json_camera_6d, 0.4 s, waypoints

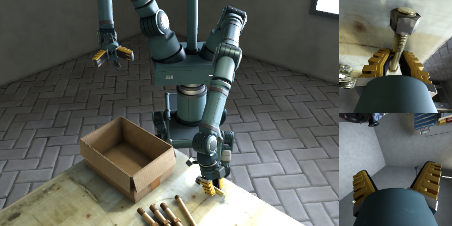R -199 -186 1153, 28 61 -74, 96 -22 18, 87. L 166 281 1190, 23 90 38, 69 -42 59, 17. Camera 933, -3 -82 -57
{"right": {"position": [-0.199, -0.186, 1.153], "rotation": [0.054, 0.756, 0.652, 0.958, -0.224, 0.180], "gripper": 0.087}, "left": {"position": [0.166, 0.281, 1.190], "rotation": [-0.687, -0.131, 0.715, 0.691, -0.423, 0.587], "gripper": 0.017}}

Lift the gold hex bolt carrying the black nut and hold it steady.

{"right": {"position": [-0.152, -0.122, 1.130], "rotation": [0.388, 0.423, 0.819, 0.856, -0.494, -0.151], "gripper": 0.087}, "left": {"position": [0.156, 0.218, 1.161], "rotation": [-0.814, -0.195, 0.547, 0.581, -0.311, 0.752], "gripper": 0.007}}
